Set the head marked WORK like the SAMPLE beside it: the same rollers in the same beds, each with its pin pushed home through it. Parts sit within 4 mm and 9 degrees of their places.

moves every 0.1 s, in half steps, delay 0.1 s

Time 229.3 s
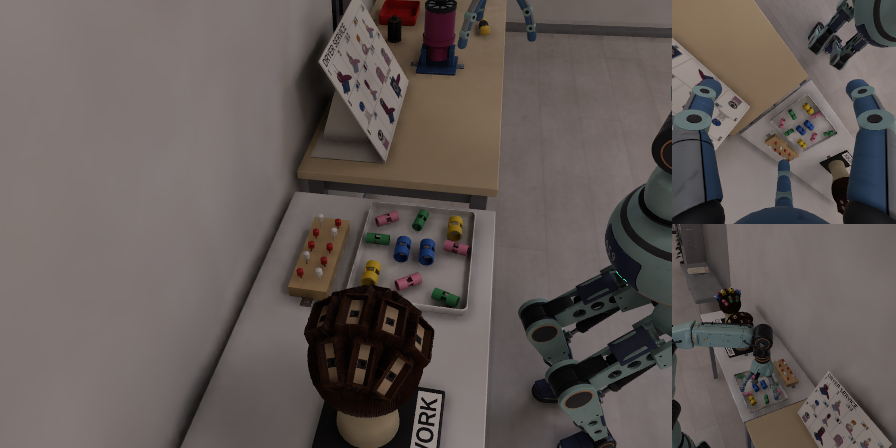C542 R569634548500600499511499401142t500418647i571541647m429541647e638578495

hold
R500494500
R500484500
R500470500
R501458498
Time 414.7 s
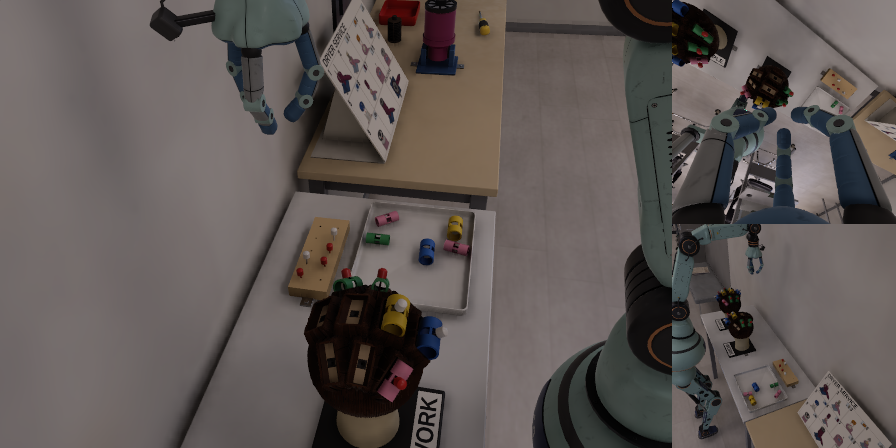C542 R473586393500600500522500598021t500481646i516509646m483509647e555540365

hold
hold
hold
hold
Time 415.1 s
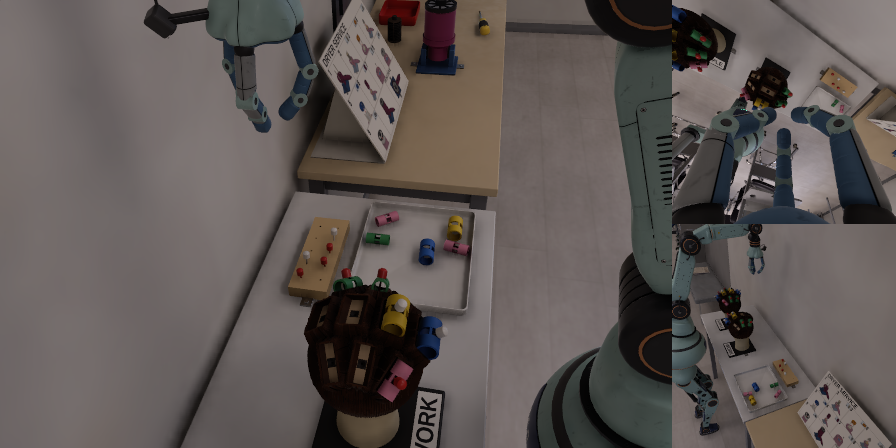C542 R473586394500600500523500597021t500481646i516509646m483509647e554540365

hold
Rt500509500i508505500m492505500
Rt500519492
Rt500524484i508505500m492505499
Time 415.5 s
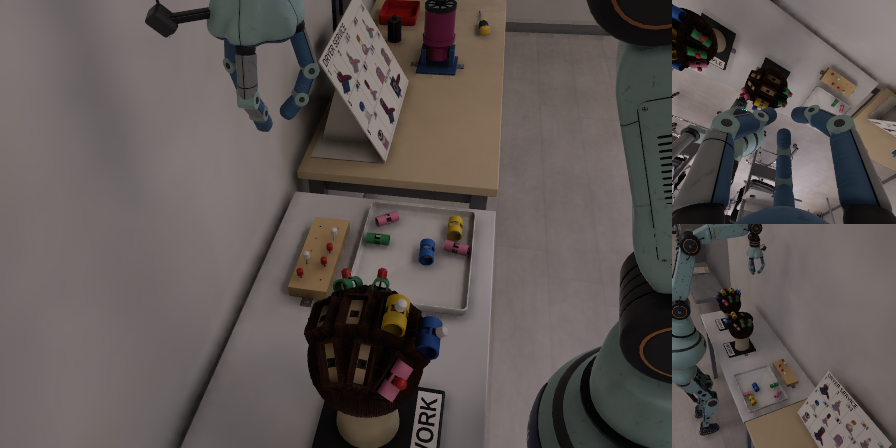C542 R473586394500600500523500597023t500487646i520511646m480511647e554540365

Rt500523482i509506500m491505500
Rt500520480i510506500m490506500
Rt500516483i510506500m490506500
Rt500513484
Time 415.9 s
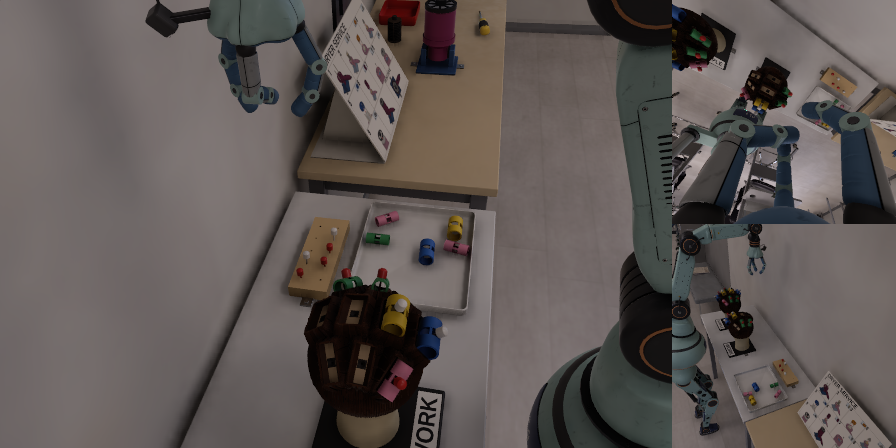C542 R473586394500600500523500597042t500517623i531518646m469518647e554540365

Rt500509482
Rt500505492
Rt500501495
Rt500499497
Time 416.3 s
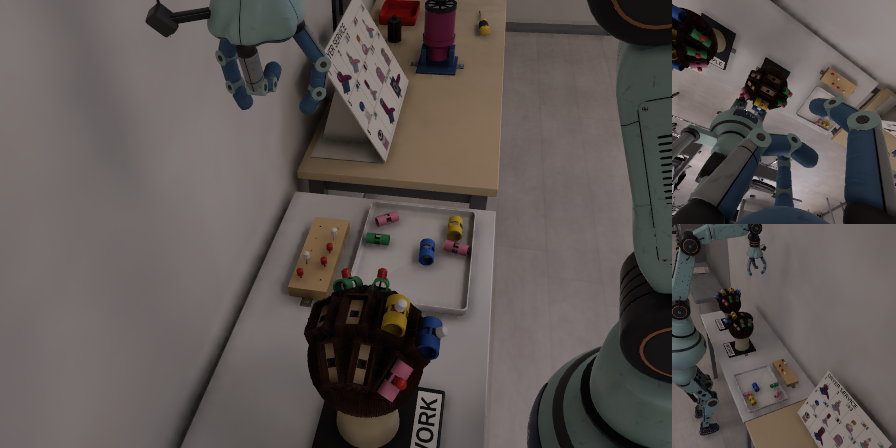C542 R473586394500600500523500597057t500527604i535521646m464521646e554540365

hold
R502502501t500500496
R503510507t500500496
R505518515t500500496
R510530525t500500498
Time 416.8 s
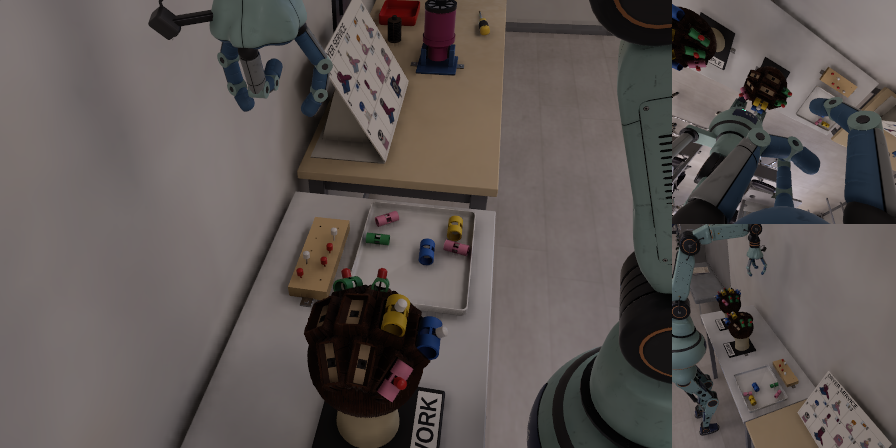C542 R474588396500600500523500597057t500527599i535521646m464521646e555540365

R514542534499500497500
R518556547
R520568555500498496500t500500501
R523572561
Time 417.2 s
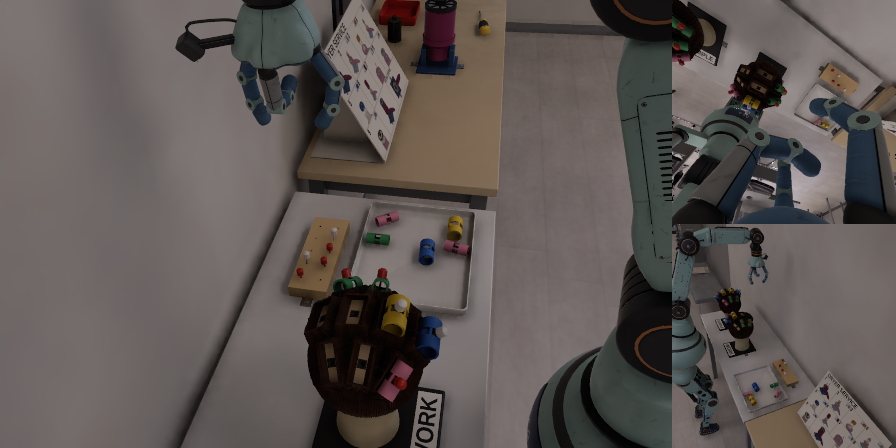C542 R478600405502600500522500598057t500527599i535521646m464521646e555540367

R526576565500498496500t500501502
R527576566t500501502
R524574564500498496500t500501502
R526574565500498496500
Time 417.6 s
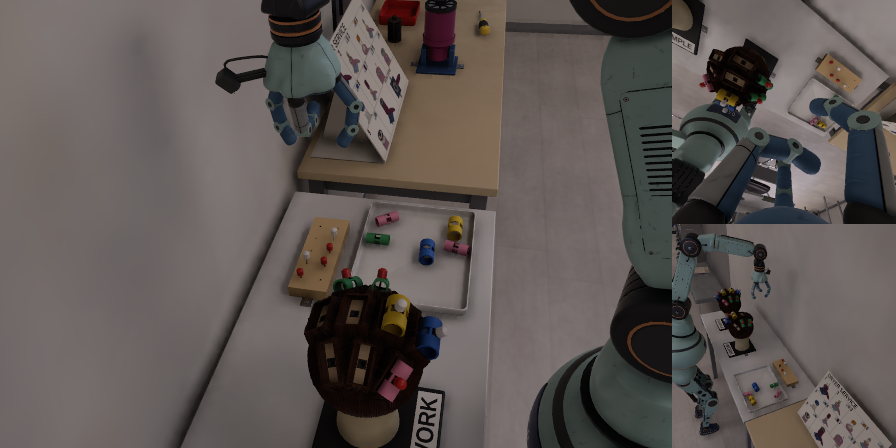C542 R484618421505600499521500598058t500528602i535521646m464521646e553542372

R525574567500498496500t500500501
R525576567500498496500
R524574564500498496500
R525574567500498496500
